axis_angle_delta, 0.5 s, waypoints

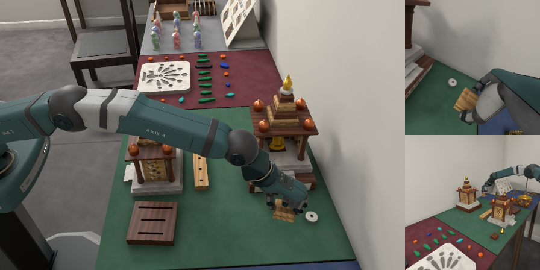R 833 -148 96, 3 7 -100, 95 -31 1, 28, tips 15 16 124, 15 75 125, 6 44 63. Base. Camera 646 -626 766, -1 75 -66, 100 -2 -4

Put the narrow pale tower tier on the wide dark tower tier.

position: -5.8 6.1 11.8; rotation: 0.07 0.05 1.00 4.0; gripper: 1.3; thumb: 0.1 1.3 -0.2; index: 0.1 -1.4 -0.2; middle: 0.0 -0.1 0.0
base: 0.0 0.0 0.0
